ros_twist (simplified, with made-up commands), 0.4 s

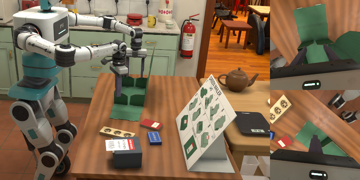R 501 -157 907, 0 1 -100, -58 82 1, 0. L 535 172 889, 2 -11 -99, 100 2 2, 76. Base. Camera 800 -1629 1614, -13 90 -41, 99 16 5

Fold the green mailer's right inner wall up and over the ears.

right_twist: {linear: {x: 0.077, y: -0.192, z: -0.093}, angular: {x: -0.01, y: 0.01, z: -1.15}}
right_gripper: {position: 0.000}
left_twist: {linear: {x: 0.000, y: 0.000, z: 0.000}, angular: {x: 0.00, y: 0.00, z: 0.00}}
left_gripper: {position: 0.078}
cmd_vel: {linear: {x: 0.000, y: 0.000}, angular: {z: 0.000}}
